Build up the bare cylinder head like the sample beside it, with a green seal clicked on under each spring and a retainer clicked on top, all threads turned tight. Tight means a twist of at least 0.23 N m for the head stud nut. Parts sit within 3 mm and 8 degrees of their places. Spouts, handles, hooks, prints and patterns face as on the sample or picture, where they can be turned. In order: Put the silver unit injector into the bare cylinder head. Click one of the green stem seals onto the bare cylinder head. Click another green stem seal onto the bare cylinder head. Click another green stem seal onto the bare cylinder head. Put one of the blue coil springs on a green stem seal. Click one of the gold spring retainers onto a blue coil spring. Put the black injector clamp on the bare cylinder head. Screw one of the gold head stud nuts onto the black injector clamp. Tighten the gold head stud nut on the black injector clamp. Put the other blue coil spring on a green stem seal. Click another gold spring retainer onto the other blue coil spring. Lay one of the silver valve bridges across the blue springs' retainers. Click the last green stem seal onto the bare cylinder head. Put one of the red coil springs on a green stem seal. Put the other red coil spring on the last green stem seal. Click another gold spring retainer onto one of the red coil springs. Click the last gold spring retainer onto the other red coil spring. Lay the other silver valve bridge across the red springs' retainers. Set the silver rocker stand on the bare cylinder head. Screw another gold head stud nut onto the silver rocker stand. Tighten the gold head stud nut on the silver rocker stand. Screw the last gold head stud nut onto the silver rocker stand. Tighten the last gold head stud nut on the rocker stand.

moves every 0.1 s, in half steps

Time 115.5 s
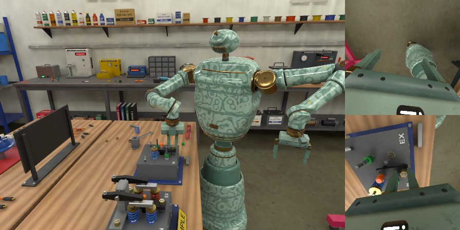C521 R496637485499600500600501501024e467587551 L630638455500600500408500538110e684541477

hold
R500498500500454500500
R500498500500408500500
R500500500500386500500
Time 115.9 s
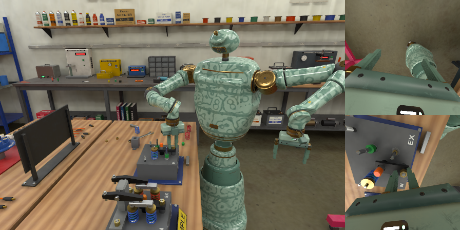C521 R496637485499600500591501541024e466584550 L630638455500600500408500538110e684541477

R501500502500386500500
R501498502500384500500
R501498502500384500500
R502498499500384500500
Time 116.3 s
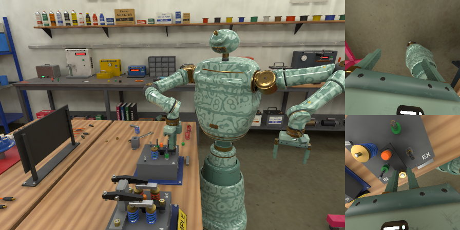C521 R496637485499600500531500595024e464578550 L630638455500600500408500538110e684541477

R502498499500384500500
R502498499498384501500
R501500502498384501500
R501500502500386500500
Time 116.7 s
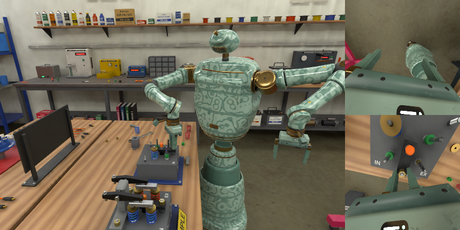C521 R496637485499600500450500587024e464572549 L630638455500600500408500538110e684541477

R501498502500386500500
R500498500500384500500
R500500500500384500500
R500498500500386500500
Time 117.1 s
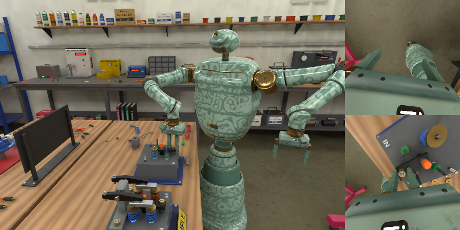C521 R496637485499600500402499522024e464566548 L630638455500600500408500538110e684541477

R501498502498386501500
R501498502498384501500
R500500500500384500500e500486500
R500500500500384500500
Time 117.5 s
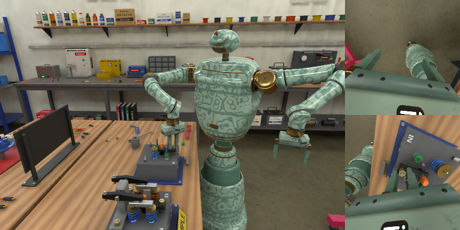C521 R496637485499600500418499443024e464562547 L630638455500600500408500538110e684541477

R502498499500384500500
R503498501500384500500
R501500502500384500500
R498500501498386501500
